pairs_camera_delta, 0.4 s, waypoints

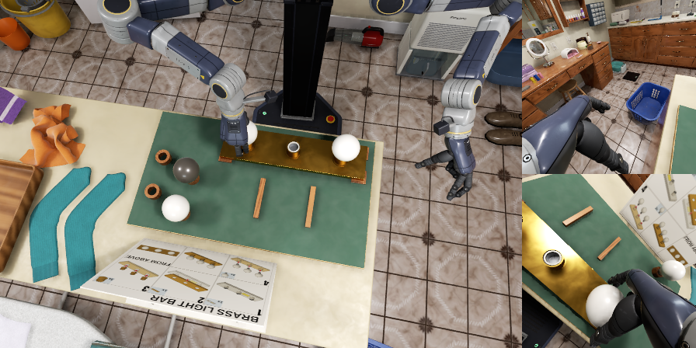R -51 -124 1006, 7 -10 99, -2 99 10, 96, tips 15 -9 124, 24 102 126, 6 102 126, -10 40 65, -21 39 59. L 470 16 898, -28 56 78, -65 -71 28, 96, tips 15 11 124, 24 -102 126, 6 -104 125, -10 -40 66, -21 -39 60. Base. Camera 1895, -6 -33 -94

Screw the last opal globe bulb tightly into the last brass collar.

R: position x=+0 y=+0 z=-1 rotation rx=+0.2 ry=+0.6 rz=+1.9 grip=-25 thumb thumb_x=+0 thumb_y=+13 thumb_z=+0 index index_x=+0 index_y=-12 index_z=+0 middle middle_x=+0 middle_y=-13 middle_z=-1 ring ring_x=+0 ring_y=+0 ring_z=+1 little little_x=+0 little_y=+1 little_z=+0 | L: position x=+0 y=+0 z=+0 thumb thumb_x=+0 thumb_y=+0 thumb_z=+0 index index_x=+0 index_y=-1 index_z=-1 middle middle_x=+0 middle_y=+0 middle_z=+0 ring ring_x=+0 ring_y=+0 ring_z=+0 little little_x=+1 little_y=+0 little_z=-1 | base forward=+0 left=+0 turn_left=+0.0
